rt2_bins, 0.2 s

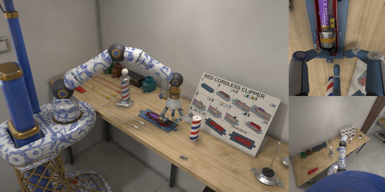R 513 -361 38, 0 0 -100, 93 -36 0, 42, tips 0 -29 133, 25 15 132, -24 14 132. Base. Camera -342 -1126 872, 55 65 -52, 77 -64 1

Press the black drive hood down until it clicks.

0 128 128 124 128 128 128 181 128 128 128 128 128 128 128 128 128 128 128 128
